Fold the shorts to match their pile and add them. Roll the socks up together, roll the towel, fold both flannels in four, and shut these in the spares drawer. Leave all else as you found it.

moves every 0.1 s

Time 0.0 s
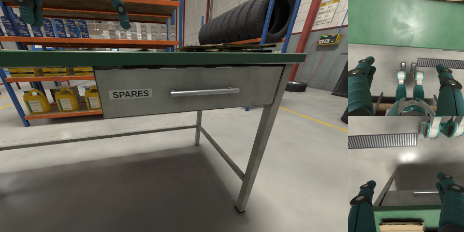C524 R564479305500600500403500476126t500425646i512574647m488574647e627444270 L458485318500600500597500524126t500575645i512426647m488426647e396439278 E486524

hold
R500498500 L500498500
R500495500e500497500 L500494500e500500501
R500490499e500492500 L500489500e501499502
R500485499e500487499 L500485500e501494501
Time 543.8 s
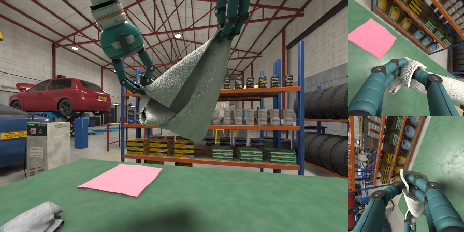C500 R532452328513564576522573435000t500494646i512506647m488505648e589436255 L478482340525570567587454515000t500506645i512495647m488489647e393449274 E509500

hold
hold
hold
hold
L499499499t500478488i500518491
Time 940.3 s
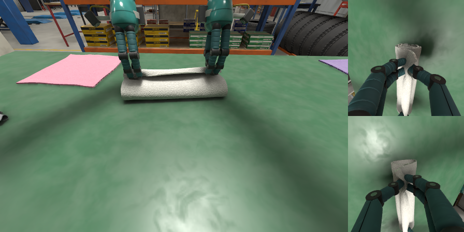C543 R526538333498594466508467406000t500488645i512504646m488505647e554464286 L474538329506594467492534594000t500511645i512493647m488494647e432465286 E500543

R499509503498500499500 L500509503498500500500
R499506501499500499500 L500506502
hold
R501501500 L500501500500500500500
hold
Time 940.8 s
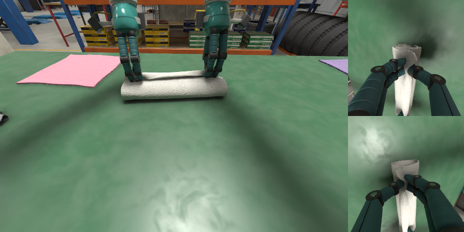C543 R526540334499594465508465407000t500488645i512504646m488505647e548469285 L474541330507594465492535593000t500511645i512493647m488494647e436468286 E500543

hold
hold
R500501502502500500500t500522489i500485492m500483491 L500500501502500500500t500479489i500518491m500516492
R500501503504500500500t500509495i500498497m500496496 L500501502503500500500t500492495i500505496m500503496
R500501503502500501500t500493499i500514500m500513499 L500501503t500508499i500488498m500487499
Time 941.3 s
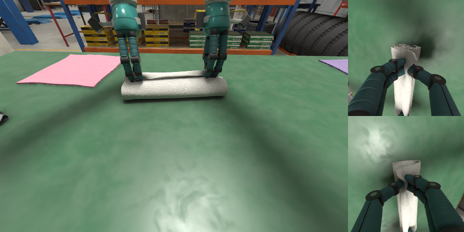C543 R526540335499595468508468406001t500488645i512506646m488507647e551468285 L474541330507595468492532594002t500511645i512492647m488493646e434467286 E500543

R499501503t500486500i500520500m500517499 L500501503t500515500i500483499m500482500
R499501503500500500500t500483501i500521500m500520500 L499501503501500500500t500517501i500481500m500480501
R499500504502500500500t500488501i500513500m500514500 L499500504502500500500t500512501i500487501m500487501
R500500505504500500500t500496500i500505500m500506500 L500500506504500500500t500504500i500495500m500495500
R500500507505500500500 L500501508505500501500
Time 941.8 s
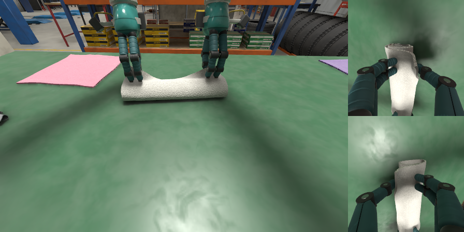C543 R526541337499596471508471404037t500472645i512526646m488526646e550468285 L474541333506596472492528596036t500528645i512474646m488474647e435467286 E500543

R499501510505500501500t500501500 L499501509505500501500t500499500m500501500
R499503511506500501500 L499502511506500500500
R499504511509500501500 L499504511509500500500t500498500i500501500m500502500
R499504512511500501500 L499504512511500501500t500495499i500504499m500505499
R499504511512500501500 L499504511512500501500t500494499i500505499
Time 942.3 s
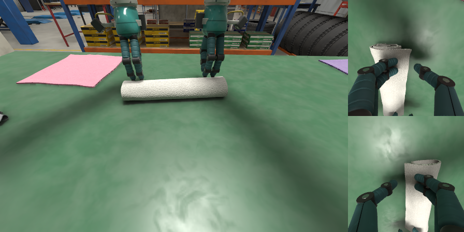C543 R525543343497599487508487401036t500473645i512526646m488526646e554465286 L473543340505599488492513599031t500524645i512476646m488477646e432466286 E500543

R499505510512500501500 L499505510512500501500t500501500i500499500m500499500
R500505509510500501500 L499505509510500501500
R500504507509500501500 L500504507509500501500t500504501i500497501
R499497505508500501500 L500497505508500500500
R499489504507500501500 L500489504507500500500
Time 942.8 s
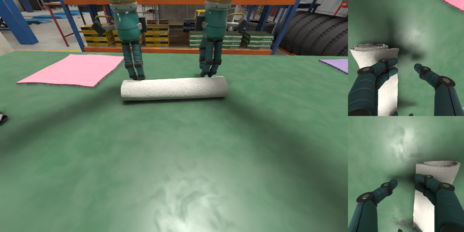C543 R524543348496600505508505400035t500473645i512526646m488526646e562459286 L473543344504600505492495600034t500526645i512474646m488475646e427462285 E500543

R500483501506500501500e509478498 L499483501506500501500
R501480498e509476498 L500480497504500501500
R501479493e511478497 L500479493e491481497
R501485488500500500500 L501484489e492484497
R501488493 L501488493e495489497
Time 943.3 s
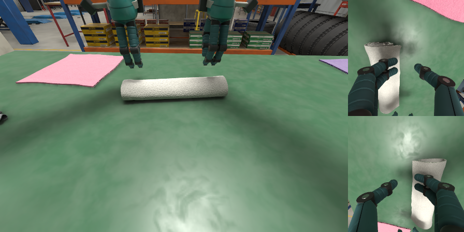C543 R525533345495599510508510401035t500473645i512526646m488526646e567447284 L473533341503599511492489599034t500526645i512474646m488475646e422453284 E500543

hold
hold
hold
hold
hold
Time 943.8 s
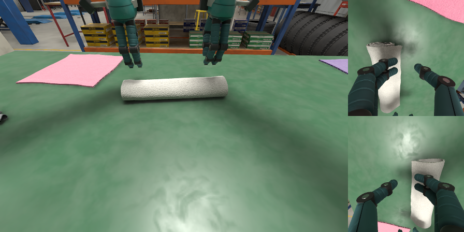C543 R525533345495599510508510401035t500473645i512526646m488526646e568446284 L473533341503599510492490599034t500526645i512474646m488475646e421452284 E500543

hold
R500500500
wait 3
B500502500
B500505500
B500508499
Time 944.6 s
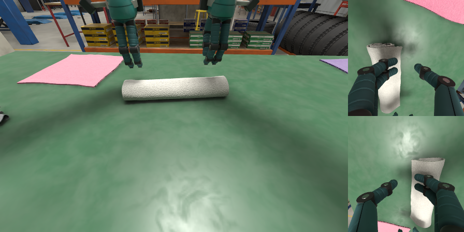C543 R525533345495599509508510401035t500473645i512526646m488526646e568446284 L473533341503599510492490599034t500526645i512474646m488475646e422452284 E500543

B500511499
B500514499
B499517498
B499520498
R499499499 B500523498
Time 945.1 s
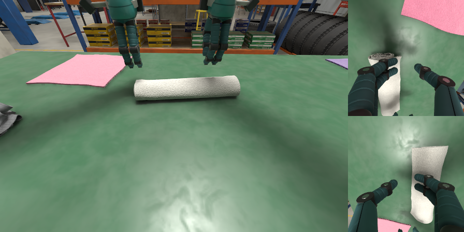C543 R525533345495599509508510401035t500473645i512526646m488526646e569446284 L473533341503599510492490599034t500526645i512474646m488475646e423452284 E500543

B500526498
B500528498
B500530497
R500500500 B500532497
B499533497
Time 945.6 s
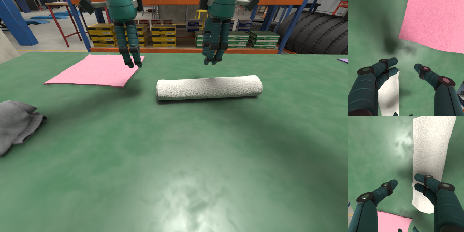C543 R525533345495599509508510401035t500473645i512526646m488526646e570446284 L473533341503599510492490599034t500526645i512474646m488475646e423452284 E500543

B499535497
B500536497
B500537497
B500538497
B500539496
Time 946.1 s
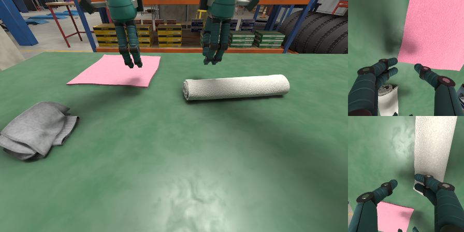C543 R525533344495599509508510401035t500473645i512526646m488526646e570446284 L473533341503599510492490599034t500526645i512474646m488475646e424452284 E500543

B500539496
B499538497
B499537497
B500536497
B500536497
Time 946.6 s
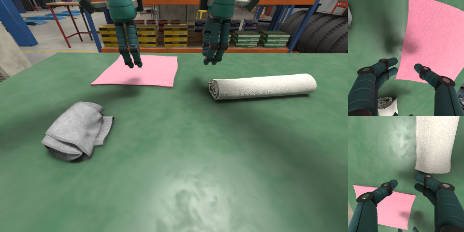C543 R525533345495599510508510401035t500473645i512526646m488526646e570446284 L473533341503599510492490599034t500526645i512474646m488475646e423452284 E500543

B500535497
B500533497
B499531497
B499530497
B500528497
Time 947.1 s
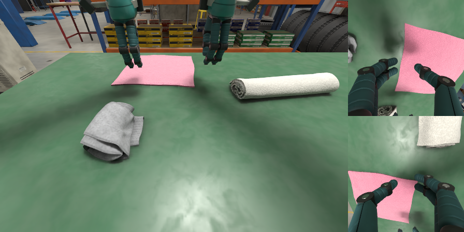C543 R525533345495599510508510401035t500473645i512526646m488526646e569446284 L473533341503599510492490599034t500526645i512474646m488475646e423452284 E500543

B500525498
B500522499
B500519498
B500516498
B500513499
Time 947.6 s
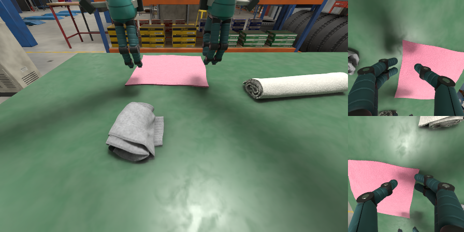C543 R525533345495599509508510401035t500473645i512526646m488526646e569446284 L473533341503599510492490599034t500526645i512474646m488475646e422452284 E500543

B500510499
B500507499
B500504500
hold
hold
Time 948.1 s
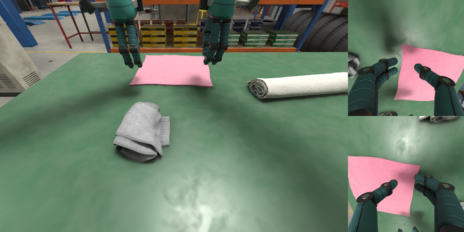C543 R525533345495599509508510401035t500473645i512526646m488526646e568446284 L473533341503599510492490599034t500526645i512474646m488475646e422452284 E500543

hold
R499504497499502500500t500497500i500503500m500503500 L499504501499502500500t500504500i500497500m500496500
R497509495498503500500 L497508502498503500500
R496512494498504500500t500497500 L496511503498504500500i500497500
R496513494498505499500 L496512504498504500500
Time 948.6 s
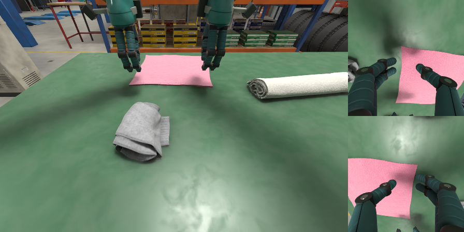C543 R524536342496600507503507400041t500470645i512528646m488528646e567448284 L472537342503600507497493600041t500530645i512472647m488471647e422455285 E500543

R496514494498505499500 L497513503498505500500
R497515495498505500500 L498514502498505500500
R498515497498504500500 L499515502498504501500
R499515498498503500500 L499515501498504501500
R500515499499502500500 L500515500
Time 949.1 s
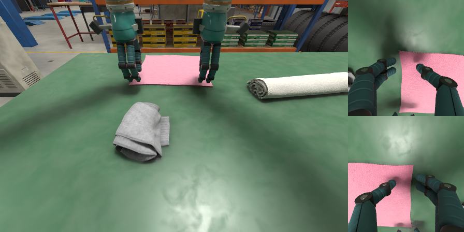C543 R523545340497600504495503400042t500470645i512529646m488529646e564453285 L471545343503600503505497600042t500530645i512471647m488471647e425462285 E500543

R500514500 L500514500
R500513500 L500513500
R500511500 L500512500
R500506500 L500507500
hold
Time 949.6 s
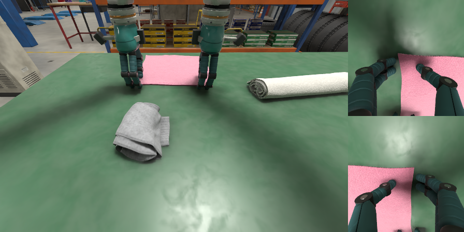C543 R522550340497600504495504400041t500470645i512528646m488529646e563457286 L471550343503600503505496600042t500530645i512471646m488471647e427465286 E500543

hold
hold
R500501502t500505500i500496500m500496500 L500502502t500495500i500504500m500505500
R500501503 L500502503
R500501504501500500500m500496500 L500502503
R500501503t500505500i500496500m500496500 L500502503501500499500t500496500i500504500m500505500
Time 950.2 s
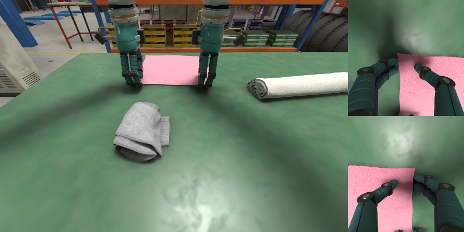C543 R523550341497600504495504400034t500475645i512525646m488525646e563457286 L471550344503600504505496600033t500526645i512475646m488476646e427466286 E500543

R500501503t500504500m500496500 L500502503t500496500i500504500m500505500
R500501504501500500500t500504500i500496500m500496500 L500502503501500500500t500496500m500505500
R500501504t500504500m500496500 L500502504t500496500i500504500m500505500
R500501504501500500500t500504500i500497500m500496500 L500502504501500500500t500496500m500505500
R500501504501500500500t500504501i500497501m500496501 L500502503t500496501i500503501m500505500
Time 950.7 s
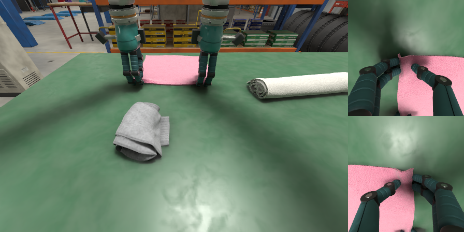C543 R523550343497600506495506400022t500481645i512521646m488519646e562458286 L471550346503600506505494600021t500519645i512479646m488483646e428466286 E500543

R500501504502500500500t500504501i500497501m500496501 L500502503501500500500t500497501i500503501m500505500
R500501504502500500500t500504500i500497501m500495500 L500502503502500500500t500496501i500503501m500505500
R501501504502500500500t500505500i500496500m500494500 L500502503502500500500t500495500i500504500m500505500
R501502503502500500500t500505500i500495500m500494500 L500502503502500500500t500495500i500505500m500505500
R501501503502500500500t500505500m500494500 L500502503502500500500t500495500m500505500
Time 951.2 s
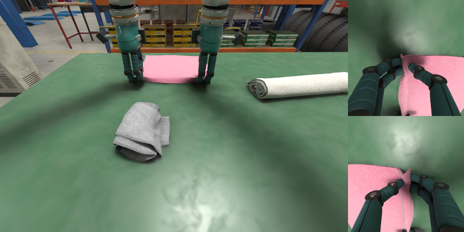C543 R523550345497600509495509401010t500487646i512516646m488513647e562458286 L471550347503600509505491599009t500513646i512484646m488489647e428466286 E500543

Rt500505500i500496501m500494500 Lt500495500i500504500m500505500
Rt500505500i500496501m500494500 Lt500495500i500504501m500506500
Rt500506499i500495500m500494499 Lt500494500i500504501m500506500
Rt500506499i500494500m500493499 Lt500494499i500505500m500507499
Rt500502499i500494500m500492499 L499502500500500500500t500499499i500506500m500508499
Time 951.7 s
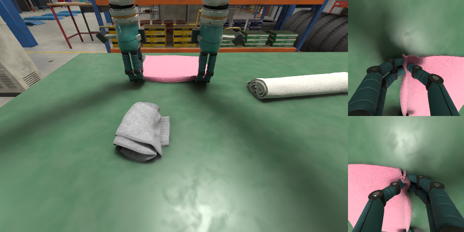C543 R523550345497599510495510401002t500490647i512511647m488509648e562457286 L471550347503599510505490599003t500510647i512488647m488492648e428466286 E500543

Ri500494500m500497499 Li500506500m500504499
Ri500493499 Li500506499
Ri500493499 Li500507499m500502498
Ri500493499 Li500507499
Ri500497499m500497499
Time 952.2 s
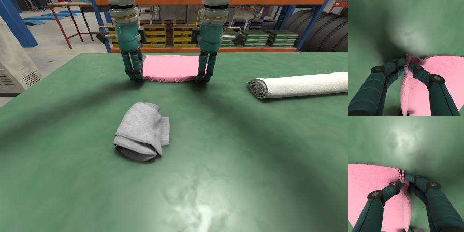C543 R523550345497599510495510401002t500488647i512507648m488508648e562457286 L471550347503599510505490599002t500512647i512494648m488493647e427466286 E500543

Rt500511495i500492496m500491496
Rt500520490i500485492m500484493 Lt500489495i500507496m500508496
Rt500526485i500480489m500479489 Lt500481491i500514493m500515493
Rt500525486 Lt500474486i500519489m500520490
Rm500481490
R500500500 Li500518490
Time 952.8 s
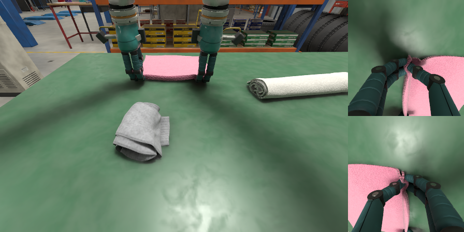C543 R523550345497599510495510401000t500490646i512505647m488506647e562457286 L471550347503599510505490599000t500511646i512495647m488495646e428466286 E500543

R500495499 L499496499t500476487
R501488498499500500500 L499489497499500500500
R501483498498500500500 L499484496498499500500
R500482496 L499482496498499500500
R501482495498499500500 L500481495498500500500
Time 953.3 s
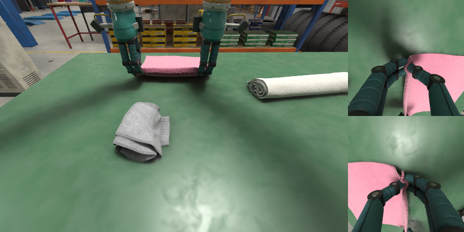C543 R523542343497600508496508400000t500490646i512505647m488506647e564453285 L471542346503600508505492600000t500511646i512495647m488495646e426462286 E500543

R501480496498499500500 L500480495498500500500
R501479495 L499479495498499500500
R501479494499500500500 L500479493
R501478493 L500478493
R502477493 L500478492
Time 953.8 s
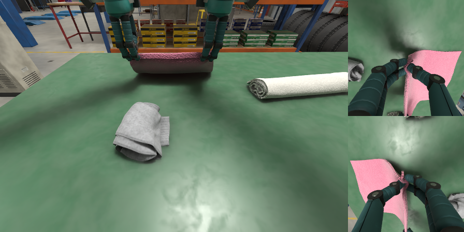C543 R523530340497600506496506400000t500490646i512505647m488506647e567444283 L471530342503600506504494600000t500511646i512495647m488495646e422454284 E500543

R502477492 L501477492
R502476492499499500500 L501476491499499500500
R501477492 L501476491
R501476491e504481493 L501476490
R502476490 L500477490
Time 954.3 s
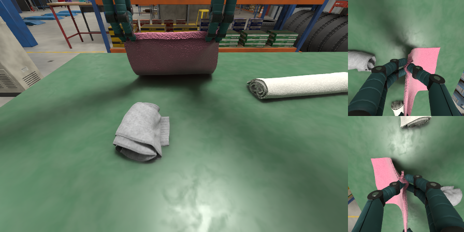C543 R524517335497600506497506400000t500490646i512505647m488506647e571434280 L472517337503600506503494600000t500511646i512495647m488495646e418445282 E500543

R502476491 L501476489
R501479490 L501478488499499500500
R501478490499499500500 L501478489
R501478489 L500479489
R502479489 L500479488e497484495
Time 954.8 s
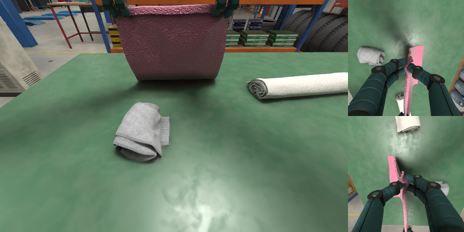C543 R524504329497600505498505400000t500490646i512505647m488506647e575426276 L473504330503600505502495600000t500511646i512495647m488495646e415438279 E500543

R502480488 L500480487499499501500
R501481488499500500500 L500481488
R501481488 L501481488499500500500
R501483488499499499500 L500482487
R501484488 L500484487499499500500
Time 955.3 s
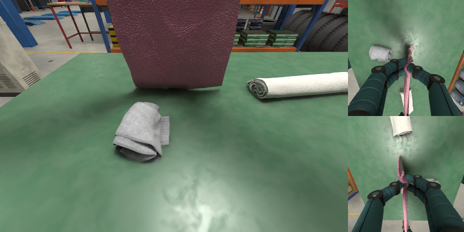C543 R524494323497600504499504400000t500490646i512505647m488506647e578419271 L473494323503600504501496600000t500511646i512495647m488495646e412430276 E500543

R502485488499500500500 L501485488
R502486489 L501486489
R501487490 L501487490499500500500
R501492494 L500492493
hold
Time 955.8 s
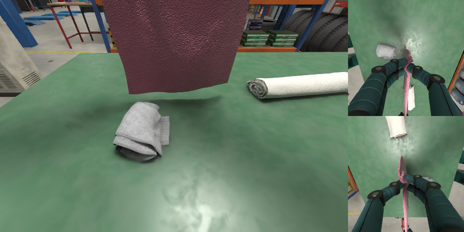C543 R525488318497600504499504400000t500490646i512505647m488506647e581415268 L473488318503600503501497600000t500511646i512495647m488495646e411426273 E500543

hold
hold
hold
hold
hold
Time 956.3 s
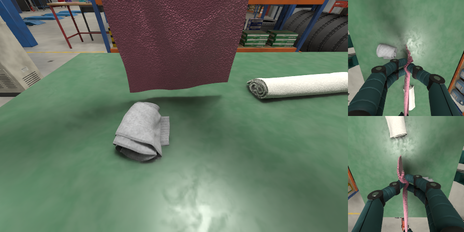C543 R525487318497600503499503400000t500490646i512505647m488506647e581415268 L473488318503600503501497600000t500511646i512495647m488495646e411426273 E500543

hold
hold
hold
hold
hold
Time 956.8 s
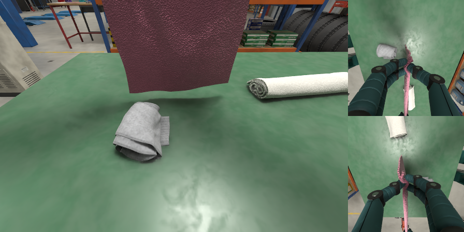C543 R525488318497600503499503400000t500490646i512505647m488506647e581415268 L473488318503600503501497600000t500511646i512495647m488495646e411426273 E500543

hold
hold
hold
hold
hold
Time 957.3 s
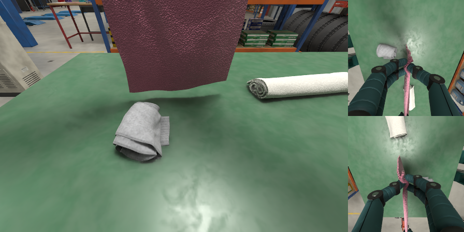C543 R525488318497600503499503400000t500490646i512505647m488506647e581415268 L473488318503600503501497600000t500511646i512495647m488495646e411426273 E500543

hold
hold
hold
hold
hold
R500504495 L499502495
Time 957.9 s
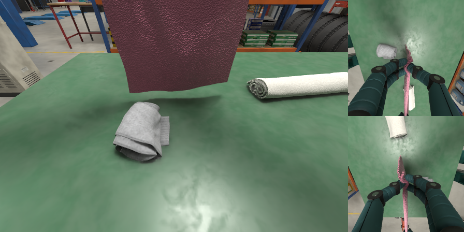C543 R525488317497600503499503400000t500490646i512505647m488506647e581415268 L473488318503600503501497600000t500511646i512495647m488495646e411426273 E500543

R500509491e502497497 L499504491
R501511491 L500505491
R501511493 L500506493
R501512496 L500508496
R501512499 L499508500
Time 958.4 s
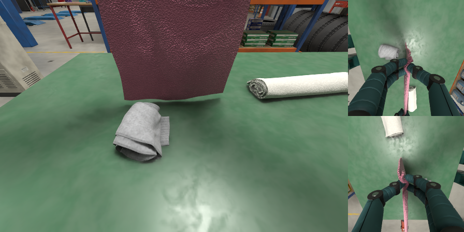C543 R525494314497600504499504400000t500490646i512505647m488506647e582415267 L473491314503600503501497600000t500511646i512495647m488495646e409427272 E500543

R501512505 L499510505
R500512510 L500511510
R501512514 L500512513
R501512515 L499511515501500500500
R500511515501500500500 L499510515
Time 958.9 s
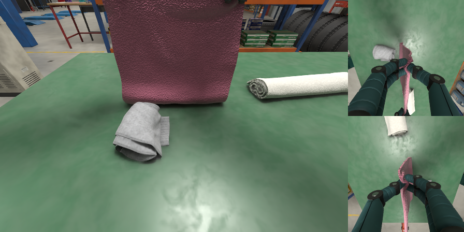C543 R525500320497600503499503400000t500490646i512505647m488506647e580419271 L473496320503600503501497600000t500511646i512495647m488495646e411430275 E500543

R500510515 L500510515501500500500
R500511515501500500500 L500510516
R501511516 L499511517502500500500
R501511516501500500500 L499512516
R500511516502500500500 L500511515
